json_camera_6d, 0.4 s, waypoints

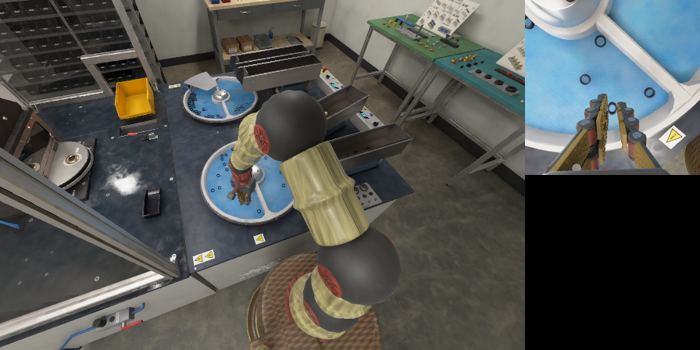R -78 118 944, -1 58 81, 89 38 -26, 13. Base. Camera 902, 0 -58 -81
{"arm": {"position": [-0.078, 0.118, 0.944], "rotation": [0.458, -0.722, 0.518, 0.889, 0.376, -0.262], "gripper": 0.013}, "base": [0.000, 0.000, 0.000]}

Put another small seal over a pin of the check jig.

{"arm": {"position": [0.068, 0.131, 0.933], "rotation": [0.102, -0.806, 0.583, 0.995, 0.080, -0.063], "gripper": 0.012}, "base": [0.000, 0.000, 0.000]}
